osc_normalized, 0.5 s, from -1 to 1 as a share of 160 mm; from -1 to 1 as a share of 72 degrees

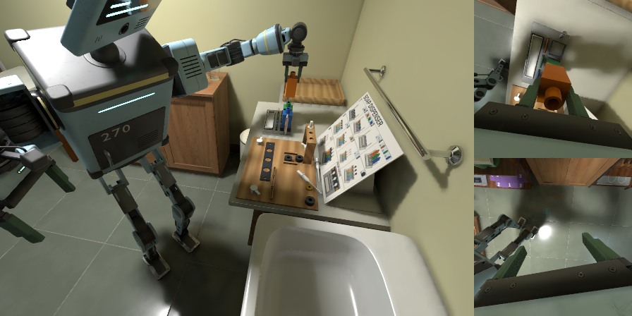R 363 -274 296, 10 12 -99, 75 -66 -1, 110. L 255 756 244, 0 0 -100, 79 61 0, 48. Base. Camera 823 -210 657, -54 54 -64, 72 70 -1

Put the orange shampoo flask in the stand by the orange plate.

[0.000, 0.000, 0.000, 0.000, 0.000, 0.000, -1.00, -0.167, 0.249, -0.473, 0.000, 0.005, -0.062, 0.21, 0.000, 0.000, 0.000]
